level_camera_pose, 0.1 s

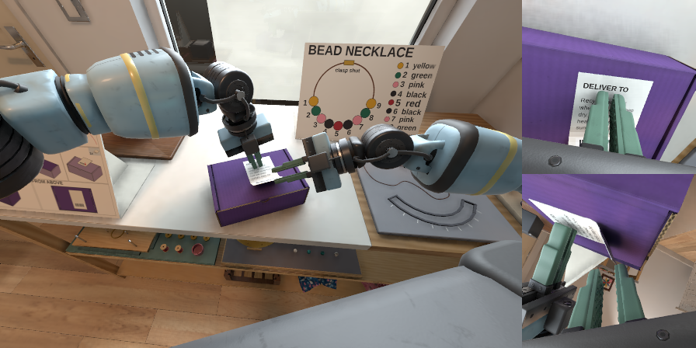R 41 323 276, -88 47 7, 25 57 -78, 14. L -12 352 343, 22 97 6, 93 -23 29, 4. Base. Head -13 49. Camera 1261, 0 76 65, 100 0 0
R510581319412547507525557422014 L497588336522597506593477529004 B500500500 E500500

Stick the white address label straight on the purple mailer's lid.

R516577319412547507525557422024 L497587335522597506593477529007
